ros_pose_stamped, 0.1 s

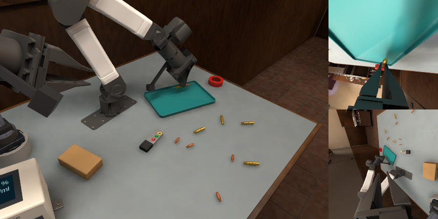R 286 79 324, 1 86 -51, 10 -50 -86, 19. L 178 554 41, 28 60 -75, -90 43 0, 9. Camera 584 -111 527, -46 64 -62, 79 62 5
right_pose: {position: {x: 0.2865, y: 0.0793, z: 0.3243}, orientation: {x: -0.867, y: -0.042, z: -0.030, w: 0.496}}
right_gripper: {position: 0.0186}
left_pose: {position: {x: 0.1783, y: 0.5538, z: 0.0411}, orientation: {x: -0.499, y: 0.791, z: 0.189, w: 0.299}}
left_gripper: {position: 0.0089}

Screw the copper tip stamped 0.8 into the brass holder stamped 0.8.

left_pose: {position: {x: 0.1771, y: 0.5533, z: 0.0271}, orientation: {x: -0.501, y: 0.791, z: 0.188, w: 0.297}}
left_gripper: {position: 0.0042}
